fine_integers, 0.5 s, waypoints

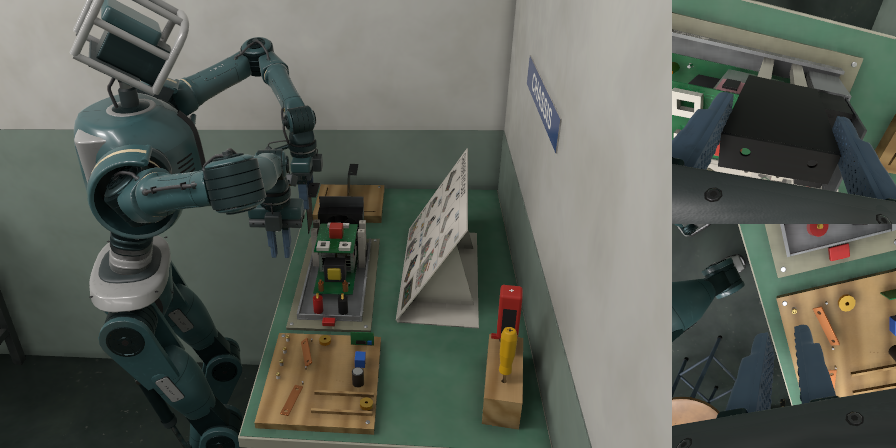R 312 -162 210, 1 0 -100, 97 -24 1, 18. L 394 109 192, 1 0 -100, 24 97 0, 75. Base. Camera 308 -1383 995, 9 85 -51, 99 -13 -4
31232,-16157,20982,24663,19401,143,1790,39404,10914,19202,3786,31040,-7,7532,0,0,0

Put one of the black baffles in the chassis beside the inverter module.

31252,-16121,20940,24664,19401,139,1790,39618,10955,11733,3778,30988,-65,6537,5,-12,1
